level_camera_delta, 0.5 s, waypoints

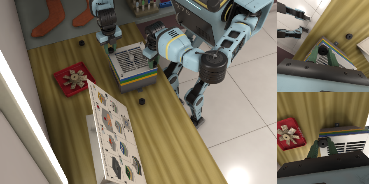R -134 1100 1056, 0 100 1, 87 0 49, 30. L 76 1101 966, 1 100 0, -68 1 -74, 30. Base. Camera 1240, 0 81 59, 100 0 0

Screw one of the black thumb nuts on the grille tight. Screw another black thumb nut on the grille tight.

R500499499499483500515 L500499499500483501510 B500500500
